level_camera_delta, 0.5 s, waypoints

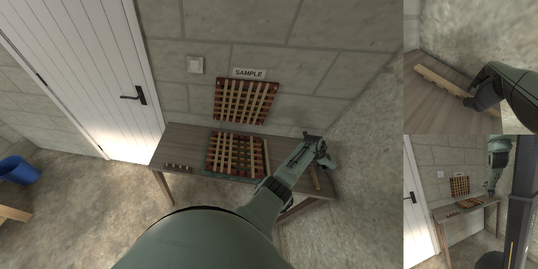R 628 756 421, 5 100 8, 98 -3 -22, 8, tips 19 36 149, 21 75 150, 8 53 90, -14 48 79. Base. Head 1 49. Camera 796, 0 76 66, 100 0 0

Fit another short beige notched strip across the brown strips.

R500514500500500499499t500500500i500500500m500500500r500500500 B500500500 E500501
